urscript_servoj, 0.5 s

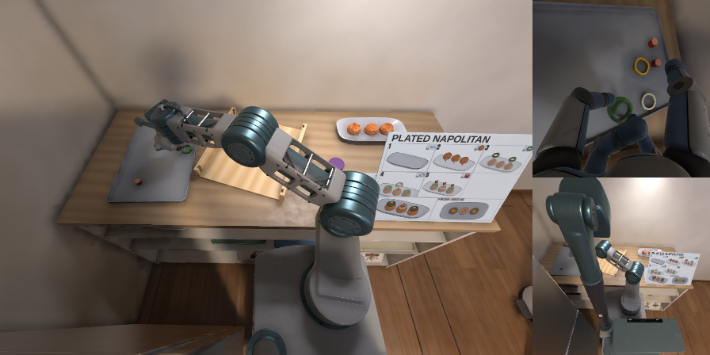R joints 9 -75 57 54 21 42 105, 564 506 71, 41 27 -87, 55 -84 0, 35, tips 0 -27 157, 100 0 155, 0 28 158, 24 0 99. Torso joints 521. Base. Head 0 58. Camera 9 163 699, 54 0 -84, 0 -100 0
servoj([0.1563, -1.3129, 0.9979, 0.9374, 0.3684, 0.7253, 1.8355])
rq_move(199)
set_thumb([0.000, -0.027, 0.157])
set_index([0.100, 0.000, 0.155])
set_middle([0.000, 0.028, 0.158])
set_ring([0.024, 0.000, 0.099])
set_torso([0.521])
set_base([0.000, 0.000, 0.0000])
set_head([-0.0016, 1.0042])

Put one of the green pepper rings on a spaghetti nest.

servoj([0.4445, -1.5573, 0.8163, 1.2037, 0.4809, 0.6830, 1.9848])
rq_move(222)
set_thumb([0.000, -0.016, 0.153])
set_middle([0.000, 0.010, 0.150])
set_ring([0.023, 0.000, 0.099])
set_base([0.000, 0.000, -0.0002])
